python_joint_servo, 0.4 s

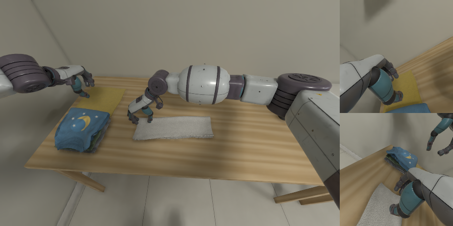R joints 103 25 -92 100 86 -51 -18, 629 144 860, 0 -5 -100, 1 100 -5, 46, tips 22 25 153, 30 91 155, 6 91 154. L joints 118 81 -97 124 42 -52 63, 699 388 1014, 26 1 -97, -97 -4 -26, 44, tips 21 -26 153, 30 -90 154, 6 -91 154. Torso joints 443. Base. Head 0 49. Camera 212 0 1395, 66 0 -75, 0 -100 0
right.servo_j([1.803, 0.431, -1.608, 1.739, 1.505, -0.897, -0.308])
right.gripper.move(0.046)
right.move_thumb(0.022, 0.025, 0.153)
right.move_index(0.030, 0.091, 0.155)
right.move_middle(0.006, 0.091, 0.154)
left.servo_j([2.051, 1.408, -1.693, 2.159, 0.730, -0.915, 1.104])
left.gripper.move(0.044)
left.move_thumb(0.021, -0.026, 0.153)
left.move_index(0.030, -0.090, 0.154)
left.move_middle(0.006, -0.091, 0.154)
torso.move(0.443)
base.move(0.000, 0.000, 0.000)
head.move(-0.001, 0.851)

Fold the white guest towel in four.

right.servo_j([1.767, 0.344, -1.643, 1.652, 1.487, -0.885, -0.351])
right.move_index(0.030, 0.090, 0.155)
left.servo_j([2.050, 1.408, -1.694, 2.159, 0.729, -0.914, 1.105])
left.gripper.move(0.045)
left.move_thumb(0.021, -0.025, 0.153)
